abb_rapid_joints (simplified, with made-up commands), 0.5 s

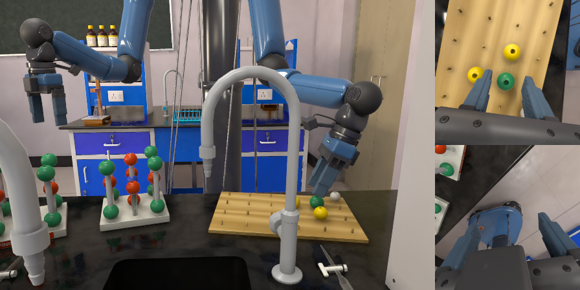R joints 5 11 103 0 -113 1, 487 -250 1002, 0 0 -100, -10 -99 0, 94. L joints 53 6 80 18 -98 56, 340 448 862, 12 -35 -93, -95 -32 0, 48. Torso joints 820. Base. Camera 1067 521 1135, -88 -40 -24, -41 91 -1
T_ROB_R: MoveAbsJ [4.9,10.5,102.8,0.1,-113.4,0.9], v10, fine, tool0;
T_ROB_R: g_MoveTo 94.0;
T_ROB_L: MoveAbsJ [53.4,5.8,80.4,18.3,-98.5,56.2], v10, fine, tool0;
T_ROB_L: g_MoveTo 47.7;
Set_torso [819.6];
Set_base [0.0,0.0,0.0];

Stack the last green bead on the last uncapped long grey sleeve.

T_ROB_L: MoveAbsJ [53.4,7.4,72.2,18.1,-92.3,53.9], v80, fine, tool0;
T_ROB_L: g_MoveTo 28.7;
Set_base [0.1,-0.1,0.0];
